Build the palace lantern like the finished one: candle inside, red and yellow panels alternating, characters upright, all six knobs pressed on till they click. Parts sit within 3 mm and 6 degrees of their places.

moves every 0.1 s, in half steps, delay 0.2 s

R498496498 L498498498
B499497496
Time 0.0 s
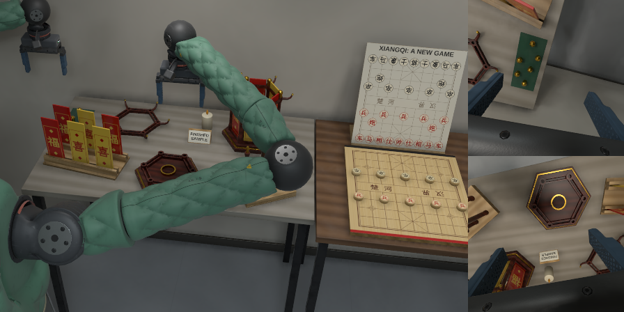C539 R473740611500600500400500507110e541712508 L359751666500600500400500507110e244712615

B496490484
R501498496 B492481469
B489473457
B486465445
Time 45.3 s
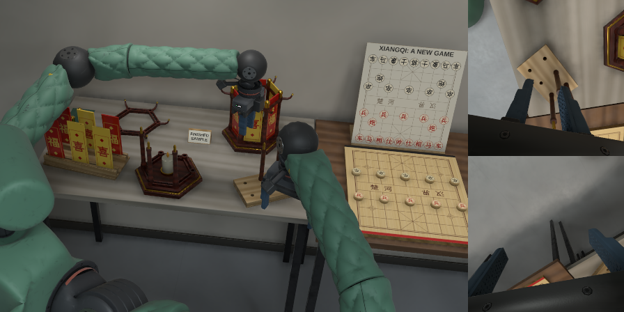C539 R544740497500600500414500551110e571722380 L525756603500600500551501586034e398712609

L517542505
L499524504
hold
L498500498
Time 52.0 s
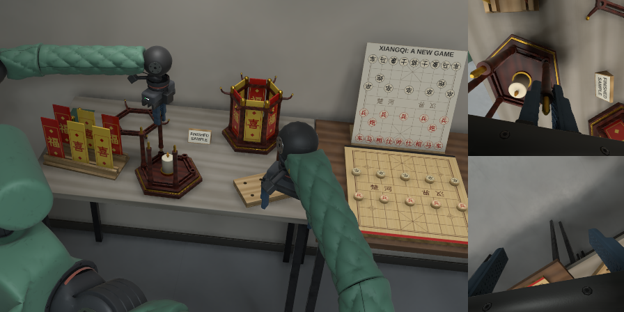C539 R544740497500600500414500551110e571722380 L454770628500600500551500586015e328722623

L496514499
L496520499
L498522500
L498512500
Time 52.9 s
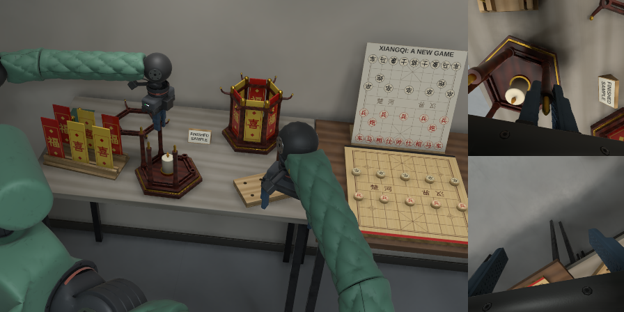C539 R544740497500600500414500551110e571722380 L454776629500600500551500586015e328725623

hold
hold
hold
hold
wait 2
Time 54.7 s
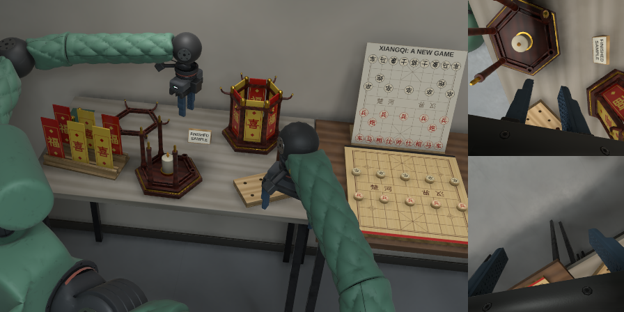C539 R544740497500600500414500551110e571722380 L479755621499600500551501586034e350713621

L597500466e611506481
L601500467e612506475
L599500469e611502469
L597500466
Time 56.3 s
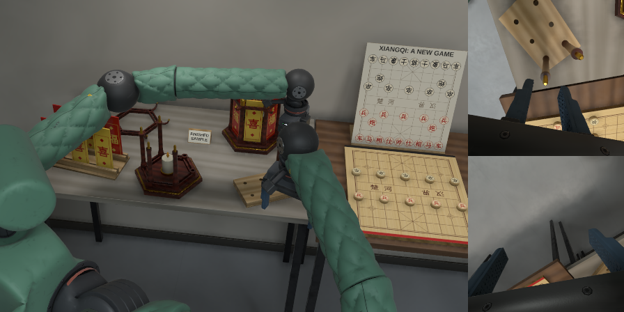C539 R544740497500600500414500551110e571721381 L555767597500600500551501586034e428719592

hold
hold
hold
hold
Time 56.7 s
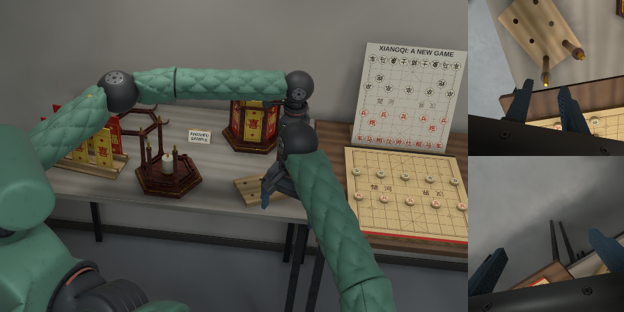C539 R544740497500600500414500551110e571721380 L555767596500600500551500586034e428719592

hold
L494496499
hold
hold
L496498499
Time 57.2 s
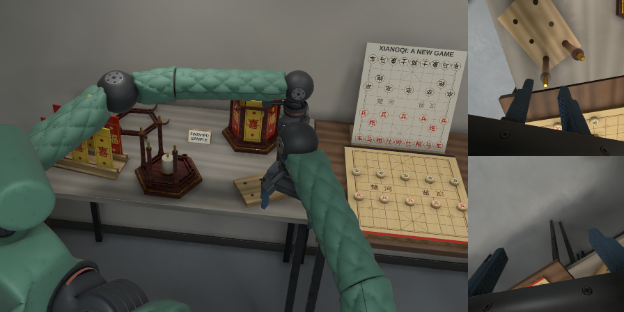C539 R544740497500600500414500551110e571721380 L555767596500600500551500586034e428719593

L496510499
L496526497
L498542498
L498548500
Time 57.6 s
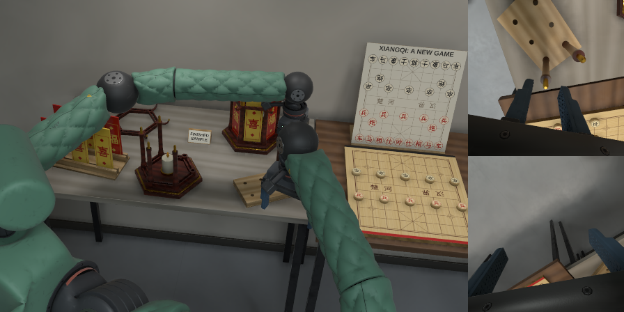C539 R544740497500600500414500551110e571721380 L555769596500600500551500586034e427720593

L496544499e515528495
L496532499
L496514499
hold
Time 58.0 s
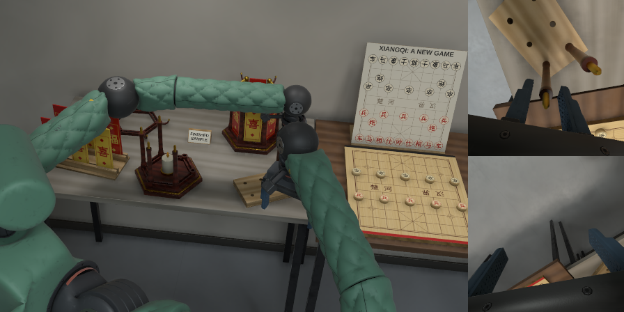C539 R544740497500600500414500551110e571721380 L555780596500600500551500586034e427725594

hold
L498496500500500500474
hold
hold
hold
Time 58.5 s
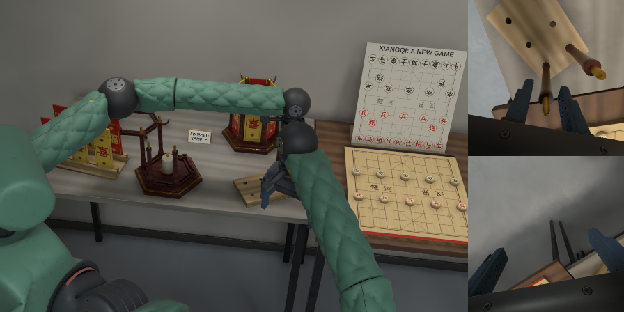C539 R544740497500600500414500551110e571721380 L555781596500600500551500586034e427726595

hold
hold
L496476499
L494456499
L488436500
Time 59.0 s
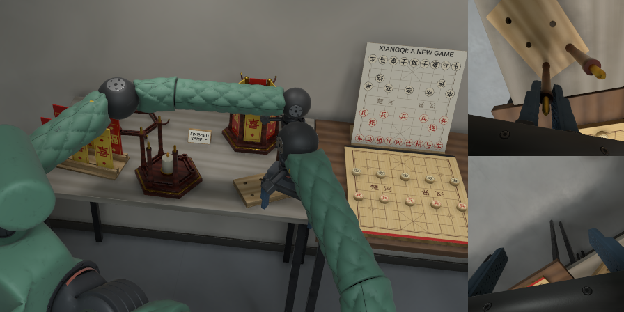C539 R544740497500600500414500551110e571721380 L555781596500600500551500586015e427726595

L473426501e494472497
L442436508e462470520
L411452511e432474541
L394472516500500500500
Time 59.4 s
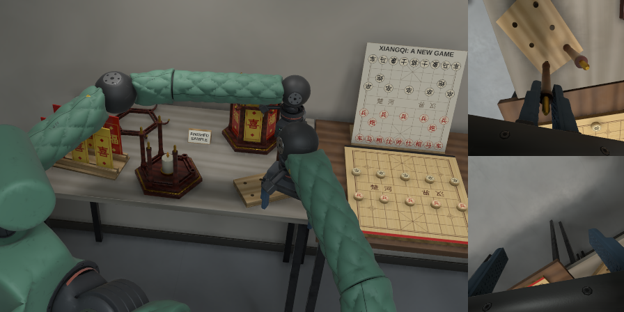C539 R544740497500600500414500551110e571721380 L552769597500600500551500586015e425720595

L387482517
L388490515
L390490513e410502541
L388490515e408498537
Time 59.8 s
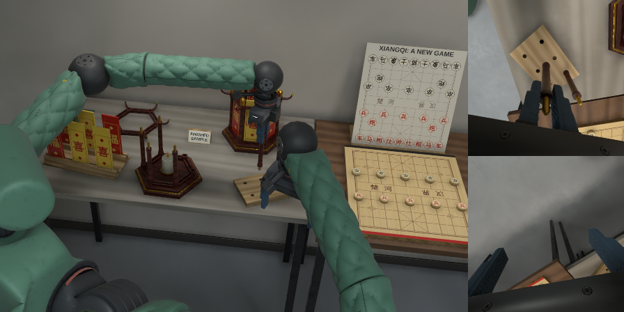C539 R543740497500600500414500551110e571721380 L531762600501600501551499586015e404714607

L388490515e407502532
L388492515e406504528
L388496515e408508525
L392512515e409518523
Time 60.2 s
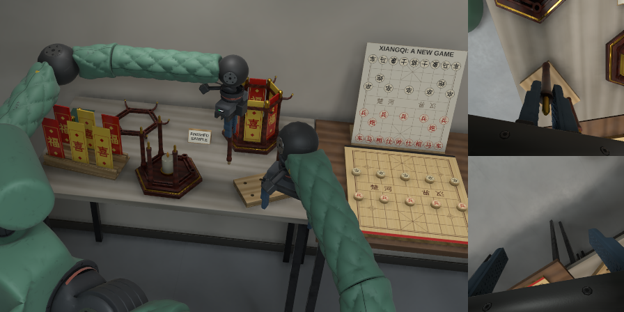C539 R544740497500600500414500551110e571722380 L507760604501600501551499586015e380713616

L404532514e422526519
L438542507e453530514
L475538502e488526508
L494526499
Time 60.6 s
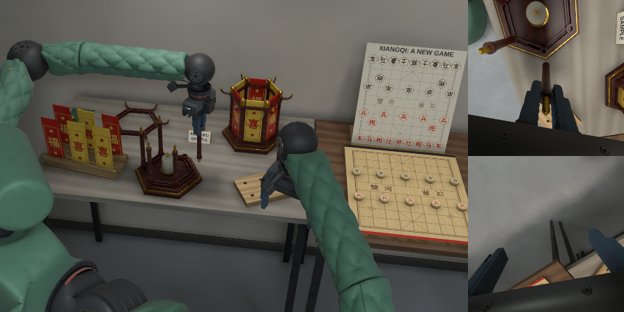C539 R543740497500600500414500551110e571722380 L484763607500600501551499586015e358715621

L496510499
L496500499
hold
hold
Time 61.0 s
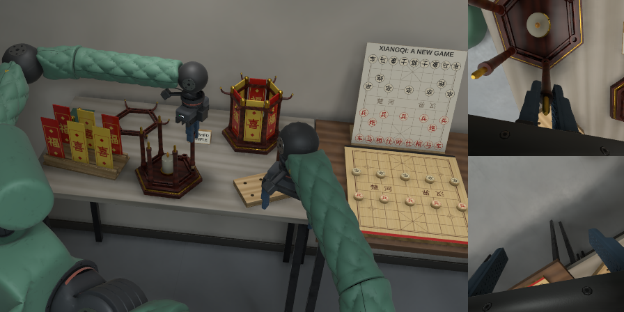C539 R544740497500600500414500551110e571722380 L481770607500600500551500586015e355718622

hold
hold
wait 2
L498498500
hold
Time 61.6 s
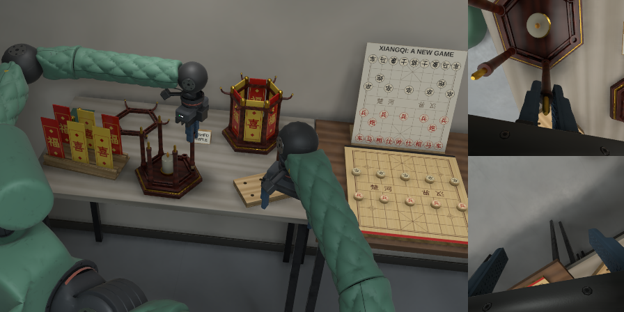C539 R544740497500600500414500551110e571722380 L481770607500600500551500586015e355718622

hold
L498496498
hold
L498502500
L498512500
L496520497
L496524499
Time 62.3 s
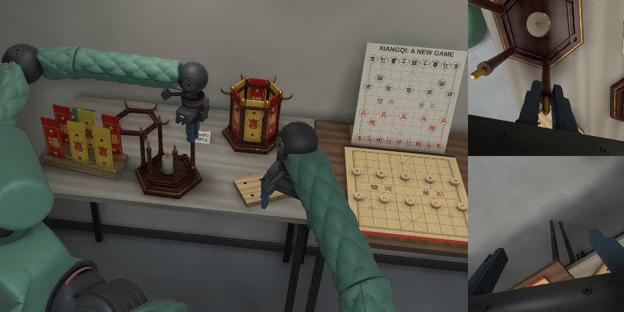C539 R544740497500600500414500551110e571722380 L482770607500600500551500586015e356718622

L498520500
hold
hold
hold
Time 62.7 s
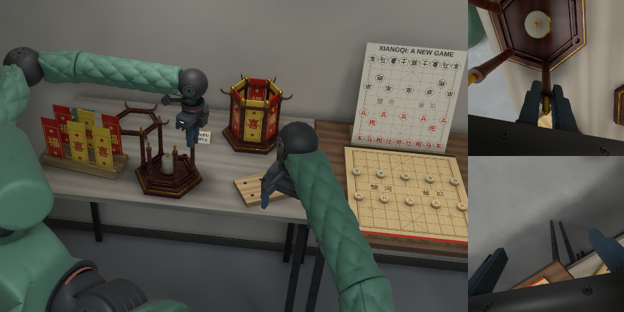C539 R544740497500600500414500551110e571722380 L482775607500600500551500586015e356721623

L496498499500500500519
hold
hold
L498496500
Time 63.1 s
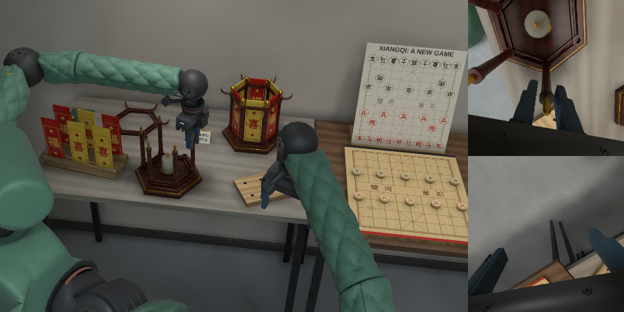C539 R544740497500600500414500551110e571722380 L481776607500600500551500586033e356721623

L498488500
L498470500
L500444500e509476494
L502416498e512462490
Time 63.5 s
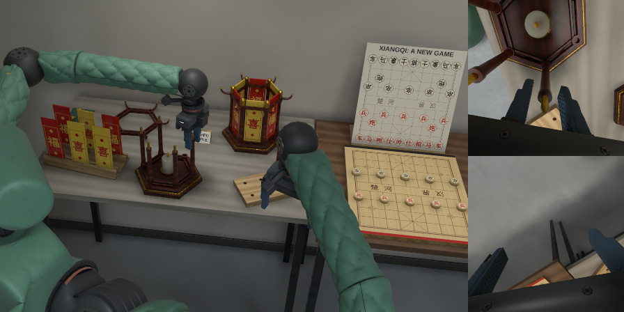C539 R544740497500600500414500551110e571722380 L482774607500600500551500586034e356721623

L523412498e535466488
L559430502e570474484
L585462503e597488480
L601484505e608496476
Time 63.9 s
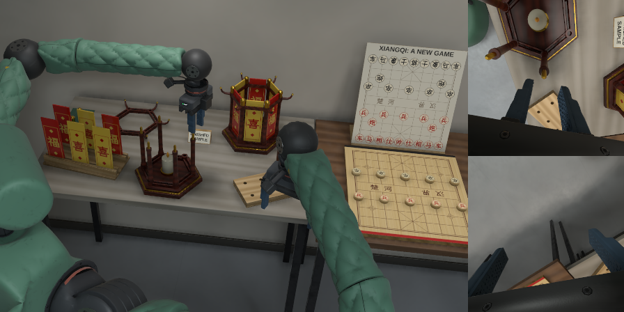C539 R543740496500600500414500551110e571722380 L486758607500600500551500586034e358713621

L601496505e610506475
L603498504500500498500e613510469
L601500504e612512465
L601502504e615516459
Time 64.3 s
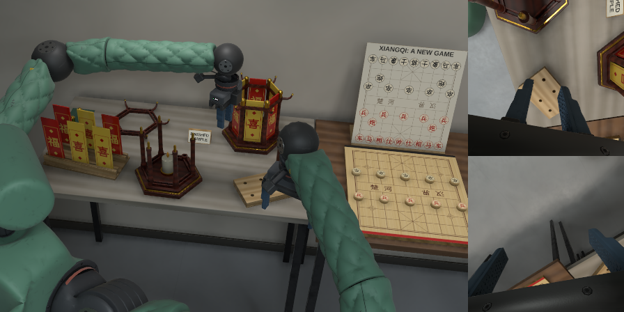C539 R544740497500600500414500551110e571722380 L508755609499600500551501586034e379711616

L601504504e618516452
L601506505e620518444
L597514505
L591532504
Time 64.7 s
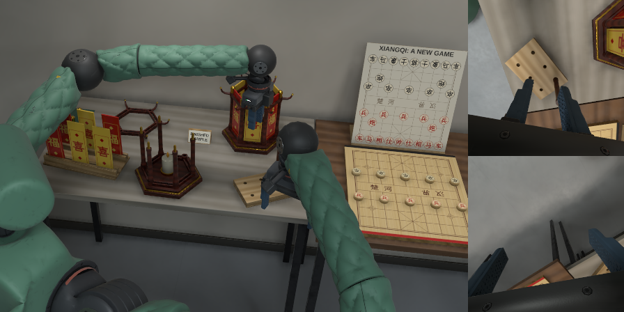C539 R544740497500600500414500551110e571722380 L531756609499600499551501586034e402712607

L568544504
L534544502
L506532501
L496516499
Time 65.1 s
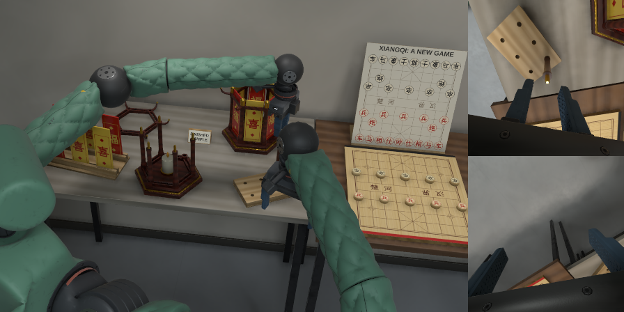C539 R544740497500600500414500551110e571721380 L549764610499600500551501586034e422718596

L496504499
hold
hold
hold
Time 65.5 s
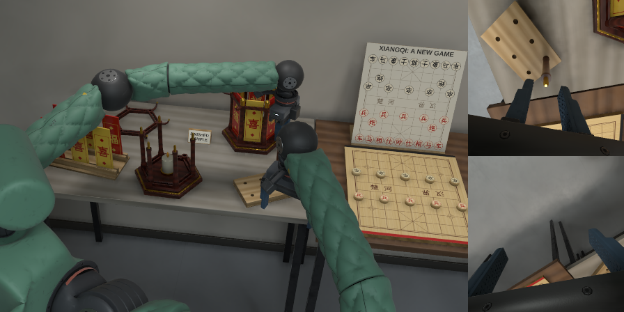C539 R543740497500600500414500551110e571721380 L550767610500600500551500586034e423721597

hold
hold
hold
L494494499
hold
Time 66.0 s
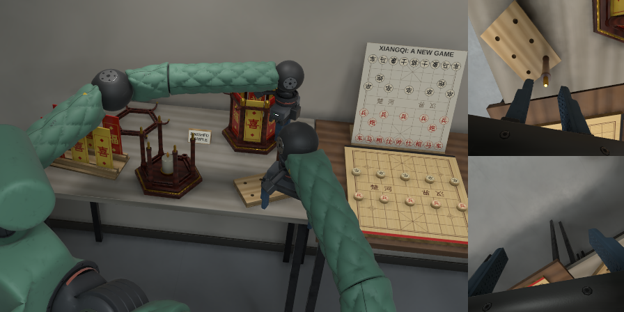C539 R544740497500600500414500551110e571721380 L550767610500600500551500586034e423721597

L496496499
hold
hold
L496510499e520508489
L496528499
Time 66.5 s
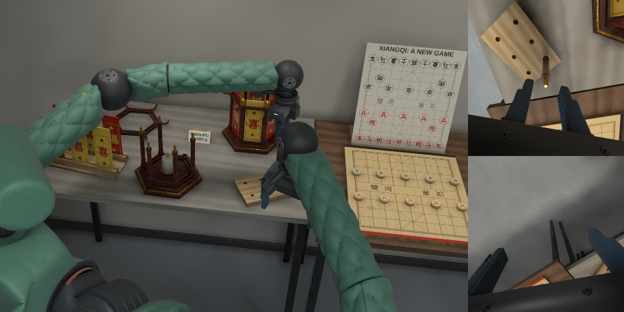C539 R544740497500600500414500551110e571721380 L549767610500600500551500586034e423721597

L496542499
L498550498
L498546498
L496534497
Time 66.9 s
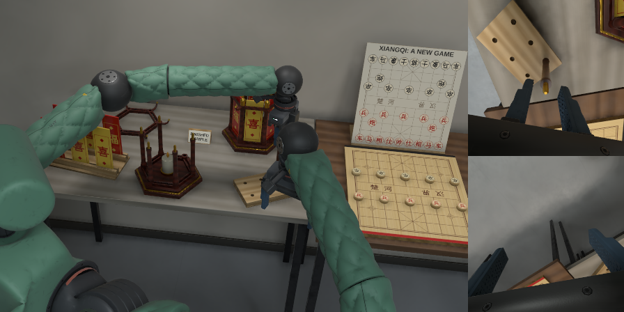C539 R544740497500600500414500551110e571721380 L549773611500600500551500586034e422723598

L496516499
hold
hold
L496496497500500500474
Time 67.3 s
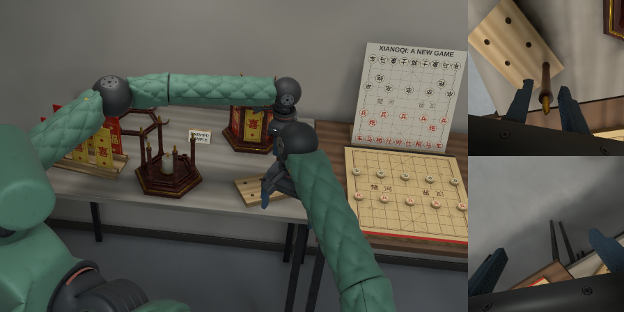C539 R544740497500600500414500551110e571721380 L549781610500600500551500586034e422727599

hold
hold
hold
hold
hold
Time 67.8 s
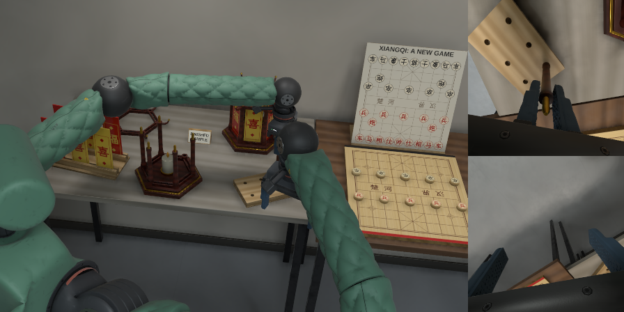C539 R544740497500600500414500551110e571721380 L549781610500600500551500586016e422727599

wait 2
L498480500
L496460499e521486483
L492442501
L484430501
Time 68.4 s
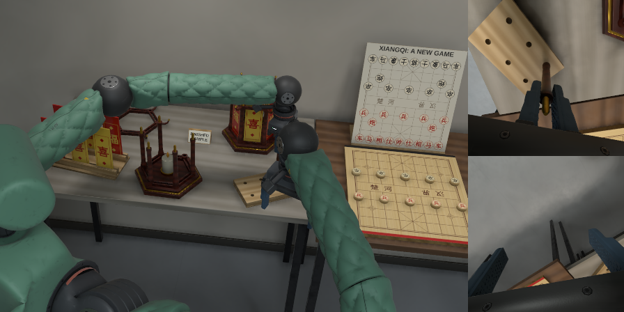C539 R544740497500600500414500551110e571721380 L549779610500600500551500586015e422727599

L454436508
L422448515e443478533
L403464522e421484543
L397478520e419492543
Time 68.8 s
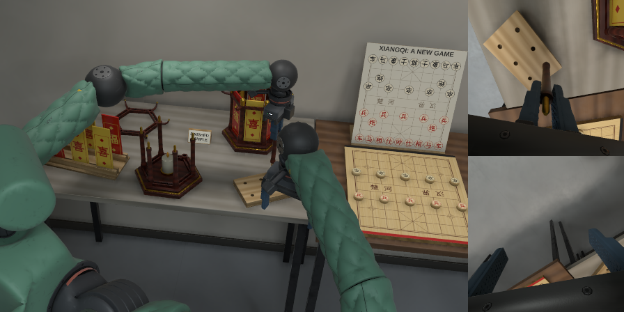C539 R544740497500600500414500551110e571721380 L543766612500600501551499586015e418720600

L397488519e418500540
L399490519e418502536
L397492519e417506534
L395492520e416504530
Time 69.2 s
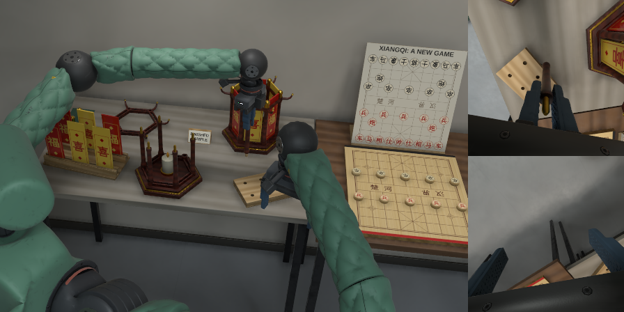C539 R543740497500600500414500551110e571722380 L521762616501600500551499586015e397715611

L397490520e419502524
L397490520e415506522
L397492519e415512520
L401498519e418512516
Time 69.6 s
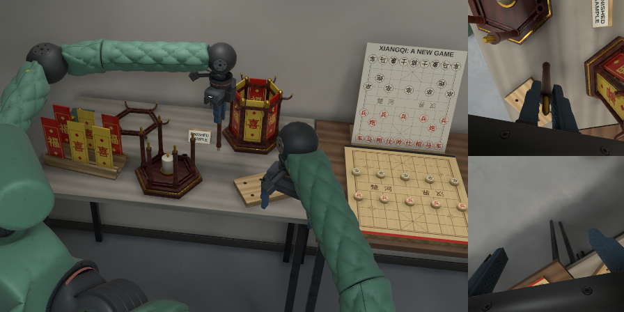C539 R544740497500600500414500551110e571722380 L499760621500600500551500586015e374714618

L407516518e425518513
L416534516e431526512
L448540509
L481534503
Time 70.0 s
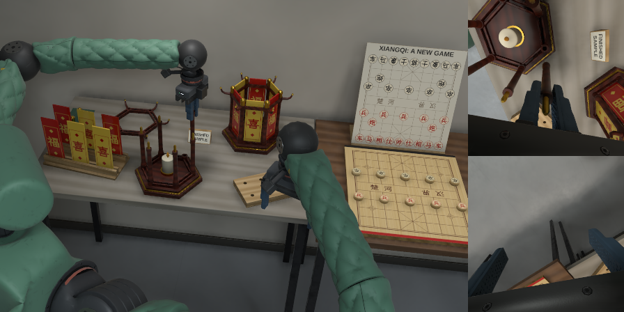C539 R544740497500600500414500551110e571722380 L478763625500600500551500586015e353716622

L496522499
L498508500
hold
hold
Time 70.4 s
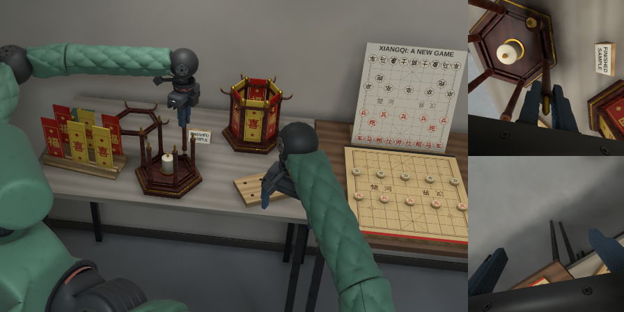C539 R544740497500600500414500551110e571722380 L474769626500600500551500586015e347720623

hold
hold
hold
hold
L498498498
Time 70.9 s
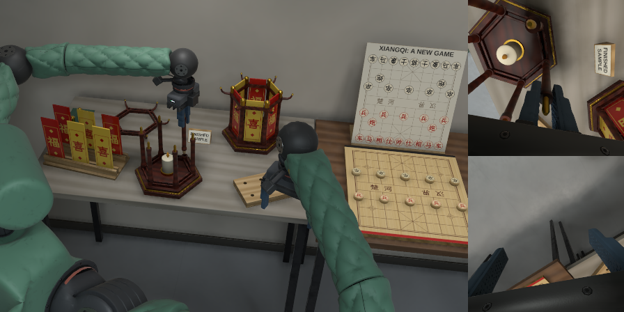C539 R544740497500600500414500551110e571722380 L474769626500600500551500586015e347720623

L500498498
hold
hold
hold
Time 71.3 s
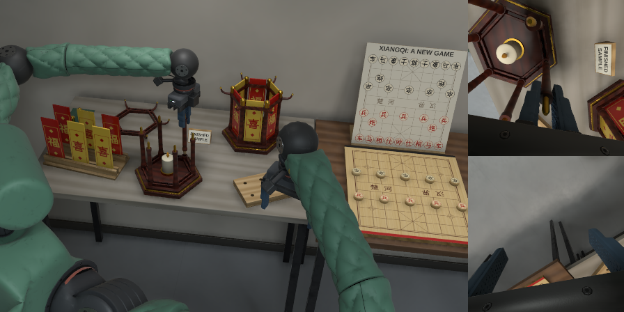C539 R544740497500600500414500551110e571722380 L474770626500600500551500586015e347720623

L496500499
L494504499
L496510499
L498514500
L498520498
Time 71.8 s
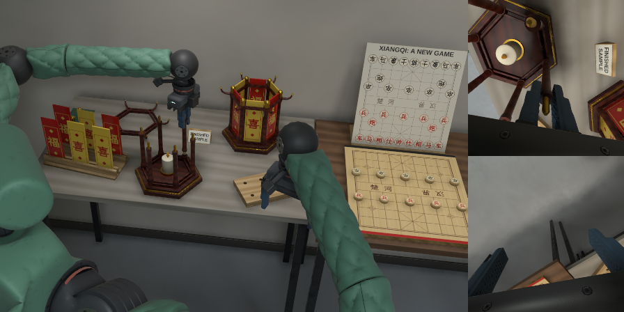C539 R544740497500600500414500551110e571722380 L474771626500600500551500586015e347721623

L496520497
L496512497
hold
hold
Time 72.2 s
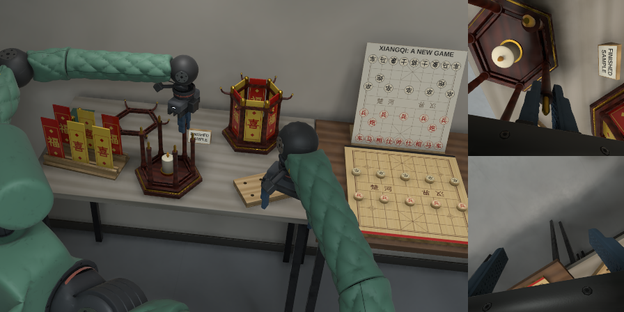C539 R544740497500600500414500551110e571722380 L474775626500600500551500586015e347723624

Le510500500
L498498500e511482496
Le512466492
Le512460490
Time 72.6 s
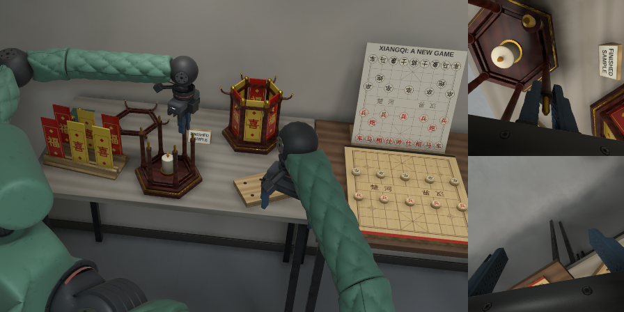C539 R544740497500600500414500551110e571722380 L474775626500600500551500586015e347723624

Le512470492
hold
hold
L496498499500498500519
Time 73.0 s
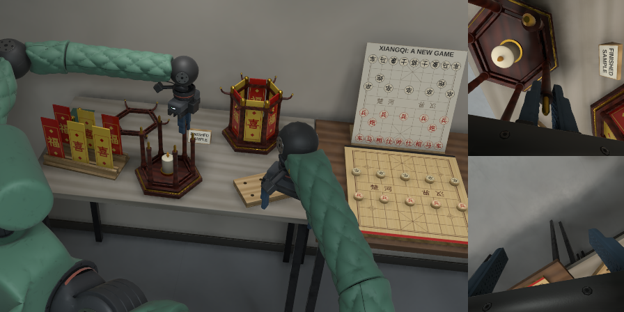C539 R544740497500600500414500551110e571722380 L474776625500600500551500586015e347714622

hold
L498498500
hold
L498490500
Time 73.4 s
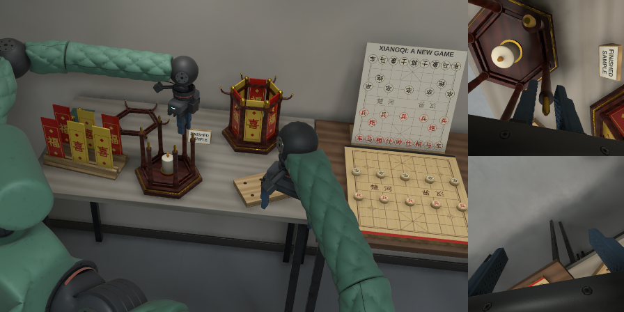C539 R544740497500600500414500551110e571722380 L474776626500600500550500586033e347714621

L496472497
L496450499e509482495
L496420501e508470491
L488402508500498500500e504464489
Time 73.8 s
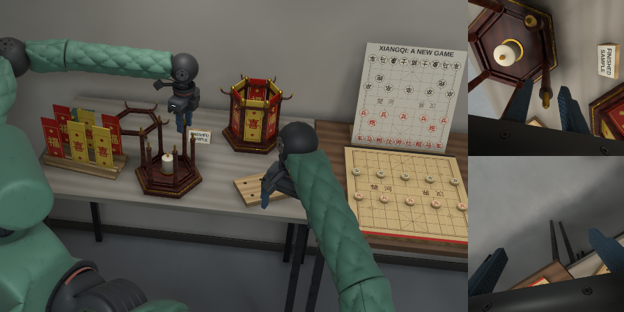C539 R544740497500600500414500551110e571722380 L474772626500600500550500586034e347713621

L463422526500492500500e481476493
L439452548500484500500e458492497
L425500560498480500500e449514503
L422532565500478500500e444528506
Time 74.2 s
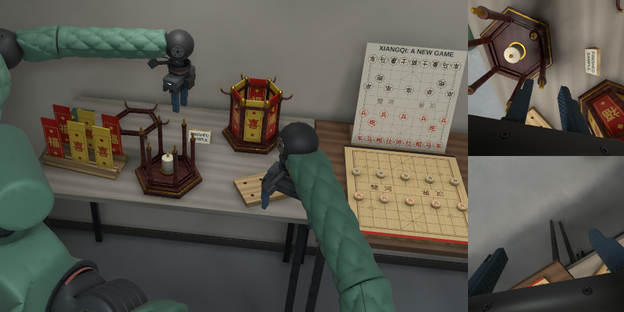C539 R544740497500600500414500551110e571722380 L469755630500600500547500589034e344705619

L422548563500480500500e444534506
L422552561500480500500e446536505
L425550560500480500500e451536504
L425548560500480500500e453534502
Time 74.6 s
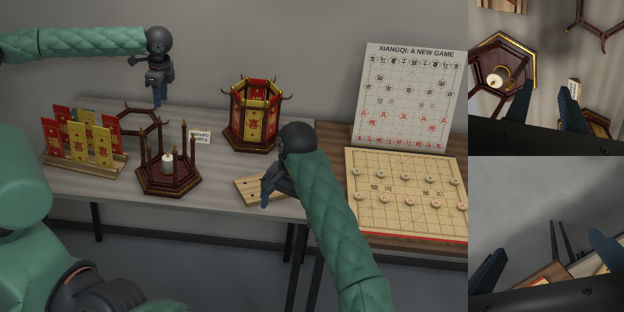C539 R543740497500600500414500551110e571722380 L452763644500600499532501595034e329709619

L422552561502478500500e453534500
L425556558502480500500e461536501
L434570551500484500500e467540502
L446580543500486500500e479542504
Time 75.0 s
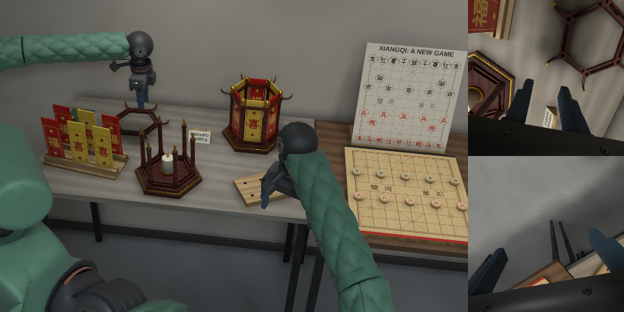C539 R544740497500600500414500551110e571722380 L436774658500600500516500599034e316716619

L463592528500490500500e491544506
L477594516500494500500e503544509
L491574506e509534508
L496546501
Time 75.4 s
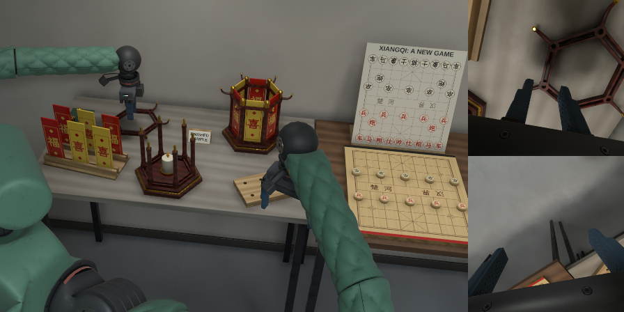C539 R544740497500600500414500551110e571722380 L425794666500600499507501600034e308725619

L498522498
L498506500
L498500500
hold
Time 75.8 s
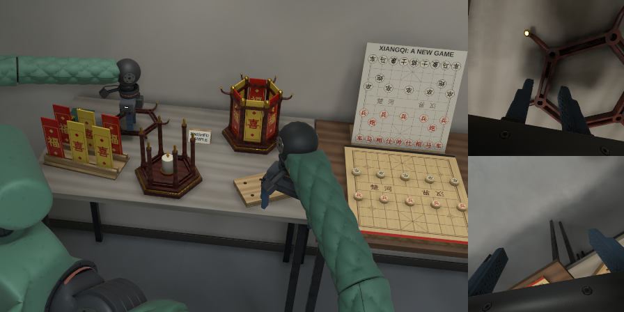C539 R544740497500600500414500551110e571723380 L425803667500600499506501600034e308729620

hold
L498500500
L496512497502500500500
L496524497
L496532499
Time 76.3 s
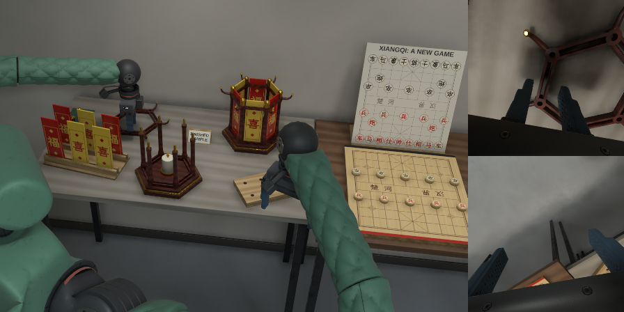C539 R544740497500600500414500551110e571723380 L425804667500600500506500600034e308730620

L498530500
L498516500
L498504498
hold
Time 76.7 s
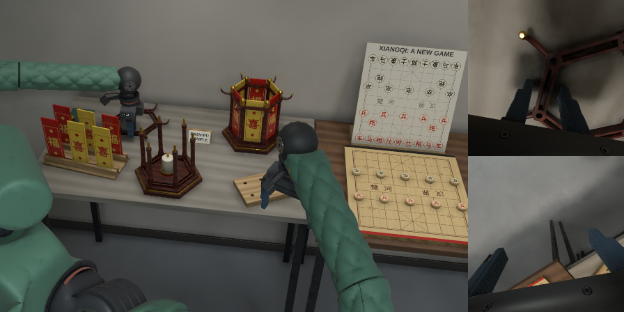C539 R544740497500600500414500551110e571722380 L425811667500600500507500600034e308733621

L498496500500500498473
hold
L498498500500500500500
hold
